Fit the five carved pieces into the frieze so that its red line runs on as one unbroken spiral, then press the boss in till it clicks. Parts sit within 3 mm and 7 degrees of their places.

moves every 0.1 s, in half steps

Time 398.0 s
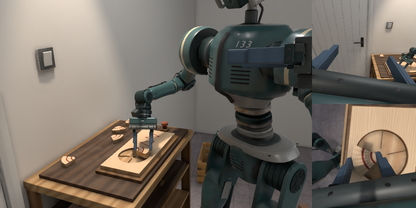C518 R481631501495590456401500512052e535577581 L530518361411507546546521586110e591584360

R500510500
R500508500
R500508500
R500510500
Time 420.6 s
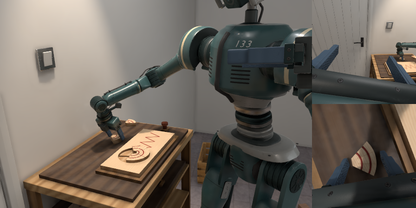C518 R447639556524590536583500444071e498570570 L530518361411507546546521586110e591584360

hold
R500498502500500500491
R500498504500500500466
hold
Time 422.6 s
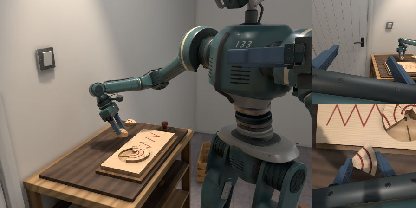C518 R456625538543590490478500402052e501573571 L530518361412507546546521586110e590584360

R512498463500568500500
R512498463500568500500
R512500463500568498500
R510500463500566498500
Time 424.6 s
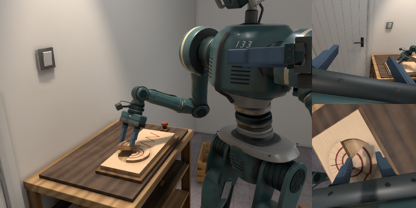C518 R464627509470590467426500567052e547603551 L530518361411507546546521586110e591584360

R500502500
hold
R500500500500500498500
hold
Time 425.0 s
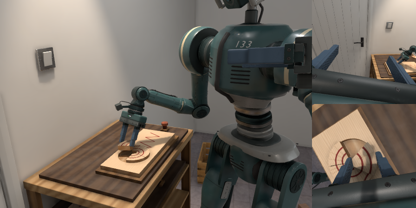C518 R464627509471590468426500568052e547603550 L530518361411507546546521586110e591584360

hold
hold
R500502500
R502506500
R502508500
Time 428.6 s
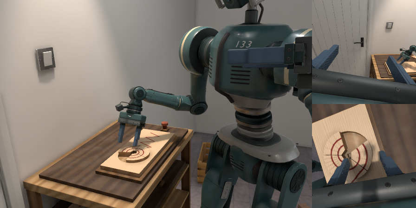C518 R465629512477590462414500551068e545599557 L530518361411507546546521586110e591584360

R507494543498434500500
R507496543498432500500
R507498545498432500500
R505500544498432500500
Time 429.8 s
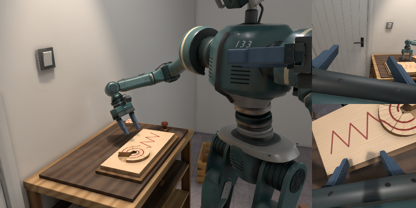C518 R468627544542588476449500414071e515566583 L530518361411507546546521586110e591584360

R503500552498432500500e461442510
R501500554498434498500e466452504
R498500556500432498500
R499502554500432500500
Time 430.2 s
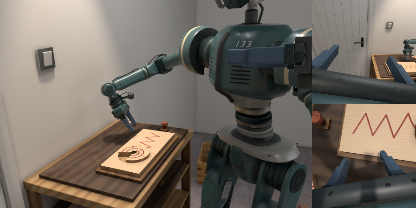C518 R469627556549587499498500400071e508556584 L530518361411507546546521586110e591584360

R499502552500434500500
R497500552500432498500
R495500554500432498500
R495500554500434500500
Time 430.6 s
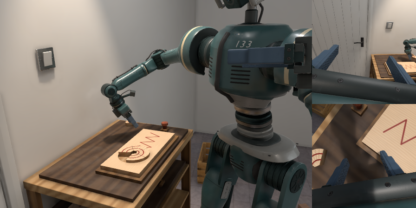C518 R468627567544586523547500412071e505549585 L530518361411507546546521586110e591584360

R495500552500432500500
R493500550500432498500e531506514
R493500552500432498500
R491500552500432500500
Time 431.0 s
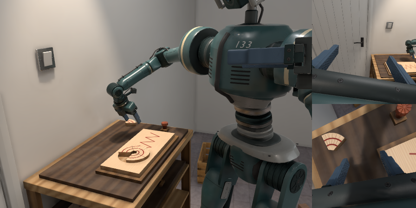C518 R467627577531586540580499440071e511549588 L530518361412507546546521586110e590584360

R489500549500432502500e565526516
R489502547502434502500e575540511
R489504547502432500500e584546505
R487504545502432500500e586544500
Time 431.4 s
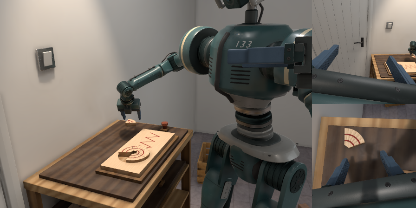C518 R464627589504586551600500493071e527556590 L530518361412507546546521586110e591584360

R487506545502432500500e585542493
R485508545502434502500e583538489
R485512539502442502500e569534486
R488516535502450502500e555530484
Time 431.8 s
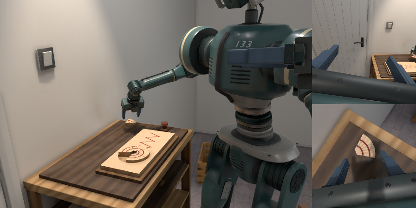C518 R462629599479585548592500540071e544564588 L530518361412507546546521586110e591584360

R488524529500462500500e535530482
R490530523500474500500e519530483
R491532515500486500500e505522488
R493528510e494514494
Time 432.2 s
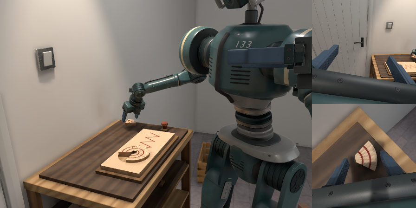C518 R460635605470585543581500558071e549570585 L530518361412507546546521586110e591584360

R493522508
R496516506
R498508502
hold
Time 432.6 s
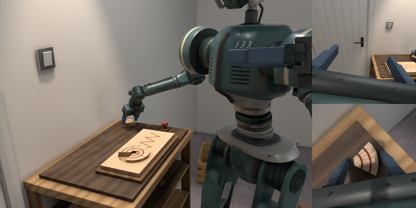C518 R459639606470585543581500558071e548571584 L530518361412507546546521586110e590584360

R500500500
hold
R500500500500500500491
R502500504
R504498506502502502466
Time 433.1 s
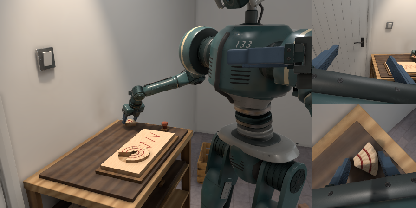C518 R459639606470585543581500558058e548571584 L530518361411507546546521586110e590584360

R504498506
R500498502500500500500
hold
R500498500
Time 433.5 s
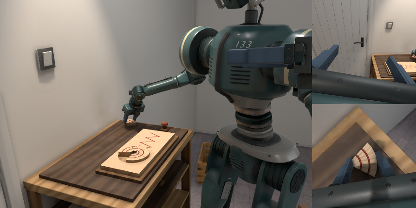C518 R459638607469585543582500558052e548571584 L530518361411507546546521586110e590584360

R502486500
R500470498500502500500e506504496
R501454486500514500500e503522486
R504444472500528500500e491524485
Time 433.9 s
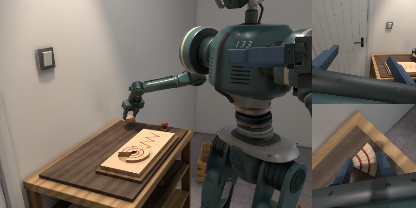C518 R459631605472585545585500552052e549573583 L530518361411507546546521586110e591584360

R505450454500544500500
R508464438500558500500e445520490
R508480430500566498500e431522488
R510490431500568498500
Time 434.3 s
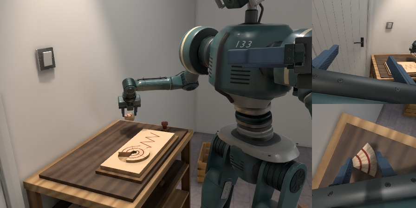C518 R461624593491585552598500518052e539578581 L530518361411507546546521586110e591584360

R511496429500568500500
R509500426500568500500e428528465
R506500430500560498500e424474505
R508500438500554498500e424430531
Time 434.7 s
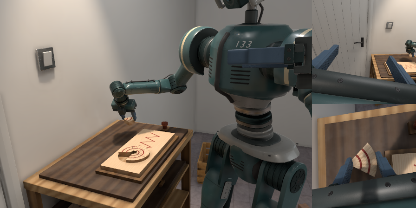C518 R462624577516585551595500470052e524580576 L530518361411507546546521586110e591584360

R512500441498554498500e428426527
R510502431498560500500e429440509
R509502422498566500500e434458496
R509500420498568500500e447474487
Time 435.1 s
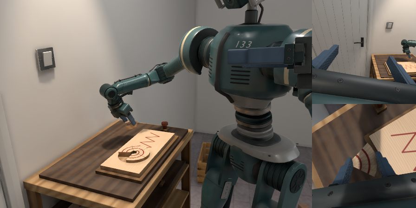C518 R464624561538585537569501427052e508567579 L530518361411507546546521586110e591584360

R509500420498568500500e459492481
R505500418500568500500e469504478
R505502416498568500500e477508480
R504502414498568500500e481500487
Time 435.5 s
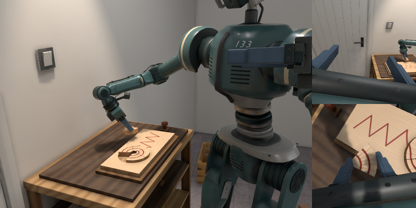C518 R466624543552585513524500403052e501567575 L530518361411507546546521586110e591584360

R503500416500568500500e484490495
R501498418500568500500e486480501
R501500418500568500500e492476507
R499500416500568500500e497484508
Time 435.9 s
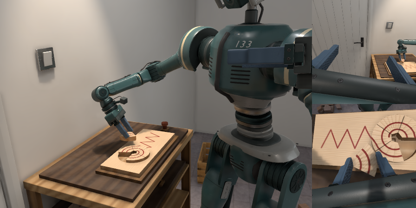C518 R466624525552585487474501403052e498564574 L530518361411507546546521586110e591584360

R499500416498568500500
R497502420498568502500
R497502422500566502500
R497502430500558500500
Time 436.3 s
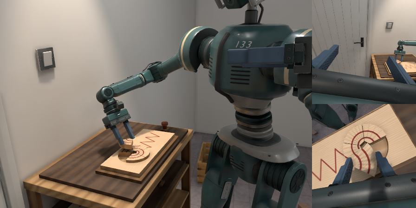C518 R465624508539585464432500427052e500565575 L530518361412507546546521586110e590584360

R496504442500548500500
R495506456500538500500
R496506466500530500500
R498510476500522500500
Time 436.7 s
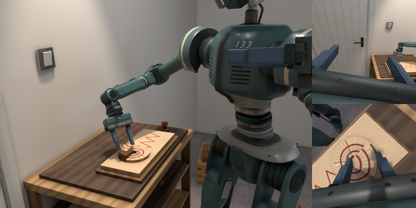C518 R464625498528585455415500448052e502568575 L530518361411507546546521586110e590584360

R499510486500514500500
R500506494
hold
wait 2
R498500500
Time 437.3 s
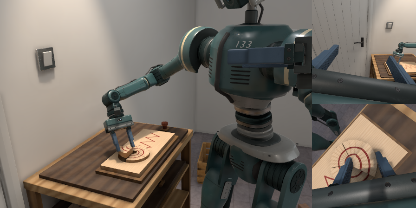C518 R464627497526585454413501452052e503569575 L530518361411507546546521586110e591584360

R494502500
R494506500
R498510500
R500510500
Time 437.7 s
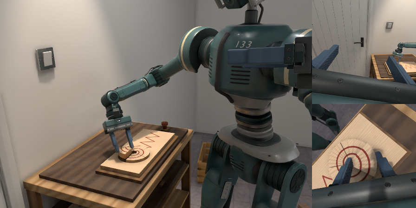C518 R463628497526585454413501451052e502570574 L530518361411507546546521586110e591584360

R500510500
R500510500
R500510500
R500510500
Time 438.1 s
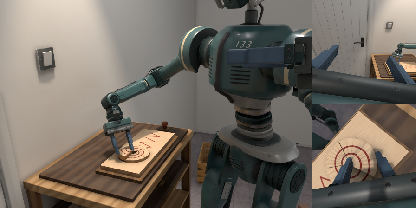C518 R463630497526585454413501451052e503571573 L530518361411507546546521586110e591584360

R500510500
R500508500
R500508500
R500510500
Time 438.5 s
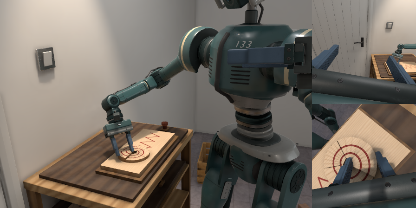C518 R463632497526585454413501451052e503572573 L530518361411507546546521586110e591584360

R500510500
R500510500
R500510500
R500508500
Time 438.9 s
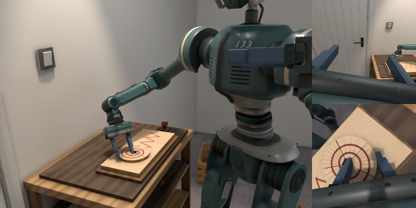C518 R463633497526585454413500451052e503573573 L530518361411507546546521586110e590584360

R500500500
hold
hold
hold
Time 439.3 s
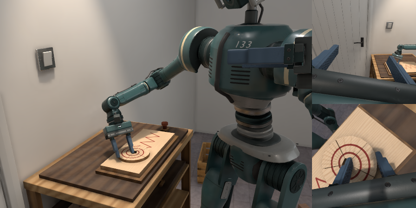C518 R464633497526585454413501451052e503573573 L530518361411507546546521586110e590584360

hold
hold
R500500500500500500510
R500500500500500500509
hold
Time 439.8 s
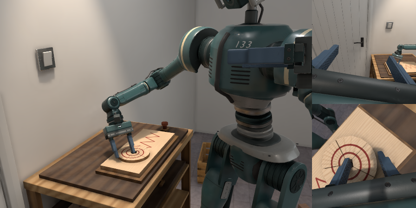C518 R464633497526585454413501451061e503573573 L530518361411507546546521586110e590584360

hold
hold
R500488500
R502472504500502500500
R514468527498510500500
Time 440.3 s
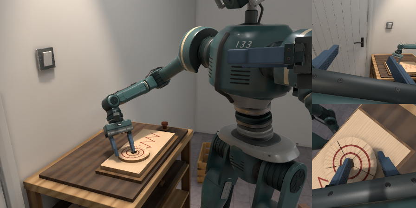C518 R464631497526585454412501452061e503571574 L530518361411507546546521586110e590584360

R529474550498518498492e526414562
R531484552498520498500e516394557
R525492542498516500500e520422539
R522498533498514498500e536472526
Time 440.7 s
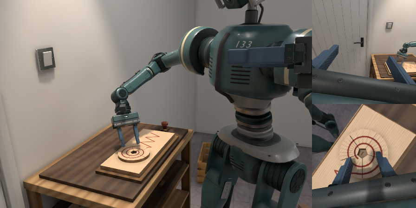C518 R469626507519584450407500464053e508553585 L530518361412507546546521586110e591584360

R522498535500514498500e559510522
R522498539500514500500e571526519
R529498554498520500500
R541498577498530498500
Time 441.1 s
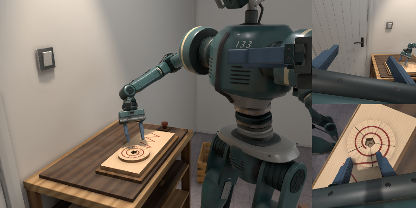C518 R473626515515584447404500473053e524557589 L530518361412507546546521586110e591584360

R548498595498536500500e666544499
R552496602498538502500e678564467
R553498604498538500500e666572439
R552498602498538500500e635568421
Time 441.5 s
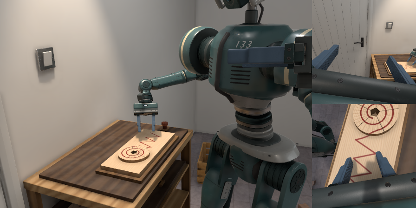C518 R486625539498582443400500504053e560568584 L530518361412507546546521586110e591584360

R552500602496538500500e608566411
R552500602496538500500e578566407
R552502602496538500500e555546423
R552502600496538500500e543514453
